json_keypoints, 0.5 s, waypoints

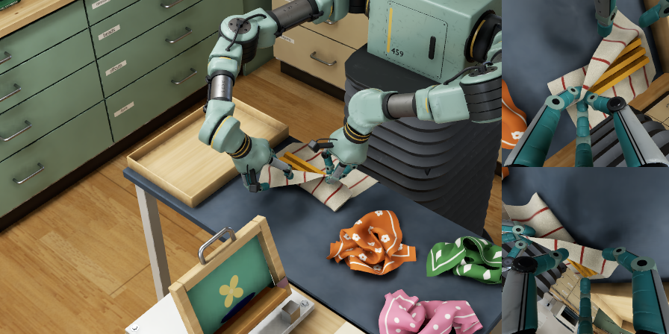R 499 -100 59, -56 15 -82, 17 -94 -29, 58, tips 0 -37 146, 32 19 147, -32 18 147. L 421 8 62, 9 -33 -94, -1 -94 33, 0, tips 0 3 146, 10 -2 150, -2 -7 147. Base. Camera 1529 852 1324, -53 -53 -66, -68 74 -5
{"right": {"points": [566.3, -119.0, 157.3, 493.0, -63.7, 70.7, 506.0, -137.3, 48.0], "thumb": [0.0, -37.0, 146.5], "index": [32.2, 18.5, 146.6], "middle": [-32.0, 18.4, 146.7]}, "left": {"points": [410.4, 47.7, 174.6, 420.6, -1.4, 65.1, 420.9, 17.5, 58.5], "thumb": [0.0, 2.9, 145.7], "index": [10.4, -2.1, 149.6], "middle": [-1.7, -6.6, 147.0]}, "base": [0.0, 0.0, 0.000]}

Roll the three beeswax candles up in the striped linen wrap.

{"right": {"points": [552.4, -91.2, 138.1, 469.6, -41.2, 57.0, 487.5, -113.3, 32.1], "thumb": [0.0, -37.1, 146.4], "index": [32.5, 18.5, 146.5], "middle": [-32.2, 18.4, 146.7]}, "left": {"points": [410.2, 47.6, 174.7, 420.1, -27.1, 74.2, 421.2, 43.2, 49.6], "thumb": [0.0, -27.0, 122.6], "index": [-34.0, 20.2, 104.6], "middle": [33.5, 19.8, 105.8]}}
